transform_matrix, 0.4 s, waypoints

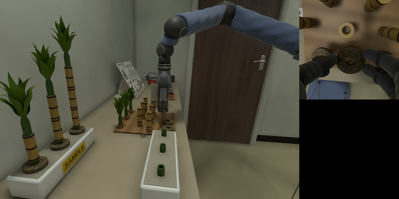R 843 -138 92, 0 0 -100, 8 -100 0, 44, tips 0 -32 176, 15 33 178, -15 35 178. Base. Camera 796 566 344, 15 -94 -29, -99 -16 1
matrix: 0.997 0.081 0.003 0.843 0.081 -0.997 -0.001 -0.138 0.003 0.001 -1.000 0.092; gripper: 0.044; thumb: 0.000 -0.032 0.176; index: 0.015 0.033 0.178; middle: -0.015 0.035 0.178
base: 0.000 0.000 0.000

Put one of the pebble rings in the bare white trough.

matrix: 0.977 0.212 -0.002 0.812 0.212 -0.977 0.005 0.024 -0.001 -0.006 -1.000 0.119; gripper: 0.029; thumb: 0.000 -0.021 0.173; index: 0.015 0.024 0.176; middle: -0.015 0.026 0.176
